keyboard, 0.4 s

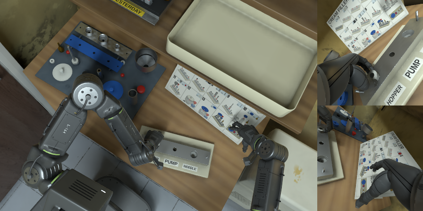R 362 1080 253, 0 100 0, -39 0 92, 81, tips 13 -11 103, 20 89 104, 5 90 105, -8 33 56, -18 32 51. L 47 1179 251, 0 100 0, -49 0 -87, 23, tips 12 -22 104, 20 -57 105, 5 -57 104, -9 -36 47, -18 -35 43. Base. Camera 1251, 5 94 33, 100 -5 0

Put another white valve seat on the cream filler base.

L> x15 thumb -1 2 1 index 0 -1 0 middle 0 -1 1
